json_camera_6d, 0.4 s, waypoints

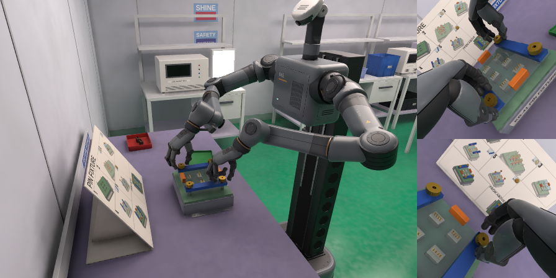R -110 96 1105, -1 90 43, -87 21 -45, 36, tips 17 21 123, 26 73 125, 6 74 124, -13 40 67. L 50 139 1019, -1 91 42, 100 0 1, 35, tips 17 -21 124, 26 -72 125, 6 -73 125, -13 -40 66. Camera 1521, 0 -90 -43
{"right": {"position": [-0.110, 0.096, 1.105], "rotation": [0.499, 0.379, -0.779, -0.866, 0.208, -0.454], "gripper": 0.036, "thumb": [0.017, 0.021, 0.123], "index": [0.026, 0.073, 0.125], "middle": [0.006, 0.074, 0.124], "ring": [-0.013, 0.040, 0.067]}, "left": {"position": [0.050, 0.139, 1.019], "rotation": [-0.009, -0.424, 0.906, 1.000, 0.003, 0.012], "gripper": 0.035, "thumb": [0.017, -0.021, 0.124], "index": [0.026, -0.072, 0.125], "middle": [0.006, -0.073, 0.125], "ring": [-0.013, -0.040, 0.066]}}

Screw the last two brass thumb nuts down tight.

{"right": {"position": [-0.105, 0.099, 1.104], "rotation": [0.889, 0.204, -0.411, -0.458, 0.386, -0.800], "gripper": 0.029, "thumb": [0.016, 0.022, 0.124], "index": [0.026, 0.071, 0.125], "middle": [0.006, 0.071, 0.125], "ring": [-0.013, 0.040, 0.067]}, "left": {"position": [0.051, 0.137, 1.023], "rotation": [-0.383, -0.399, 0.833, 0.924, -0.156, 0.349], "gripper": 0.027, "thumb": [0.017, -0.022, 0.124], "index": [0.026, -0.071, 0.125], "middle": [0.006, -0.071, 0.125], "ring": [-0.013, -0.040, 0.067]}}
